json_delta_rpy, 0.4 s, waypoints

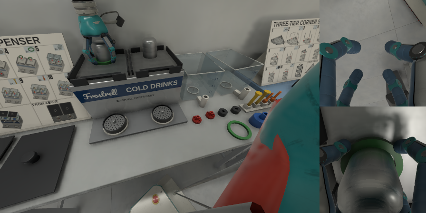R 597 -154 923, 0 0 -100, -35 94 -1, 73, tips 0 -44 123, 42 0 123, 0 42 123, -44 0 123. L 273 429 943, 1 0 -100, 0 -100 0, 45, tips 0 30 123, 29 0 123, 0 -29 123, -29 0 123. Base. Head -40 47. Camera 138 -51 1094, 52 -44 -73, -64 -77 0

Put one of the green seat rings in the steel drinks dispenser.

{"right": {"position": {"x": -0.5, "y": -0.1, "z": 0.3}, "rotation": {"roll": -0.1, "pitch": 0.0, "yaw": 0.0}, "grip": 0.56, "thumb": {"thumb_x": 0.0, "thumb_y": -1.0, "thumb_z": 0.0}, "index": {"index_x": 1.0, "index_y": 0.0, "index_z": 0.0}, "middle": {"middle_x": 0.0, "middle_y": 1.0, "middle_z": 0.0}, "ring": {"ring_x": -1.0, "ring_y": 0.0, "ring_z": 0.0}}, "left": {"position": {"x": -0.4, "y": -0.1, "z": 0.2}, "rotation": {"roll": -0.1, "pitch": 0.6, "yaw": 0.0}, "grip": 0.37, "index": {"index_x": 0.5, "index_y": 0.0, "index_z": -0.3}, "middle": {"middle_x": 0.0, "middle_y": -0.6, "middle_z": -0.3}, "ring": {"ring_x": -0.5, "ring_y": 0.0, "ring_z": -0.3}}, "head": {"pan": 0.7, "tilt": -0.5}}
